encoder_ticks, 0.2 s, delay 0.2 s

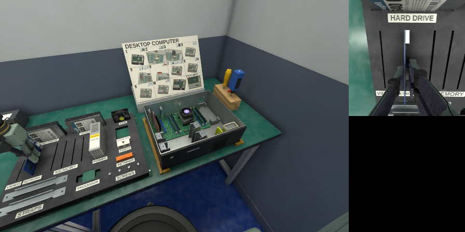R joints -80 98 86 80 84 95 -1, 679 380 38, 0 1 -100, 1 -100 -1, 7. Torso joints 614. Base. Camera 233 -30 513, 67 -26 -69, -36 -93 0
1134,3158,3028,2960,2999,3129,2039,7,614,0,0,2048

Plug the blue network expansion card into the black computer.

1136,3170,3019,2953,2989,3140,2041,0,614,0,0,2048
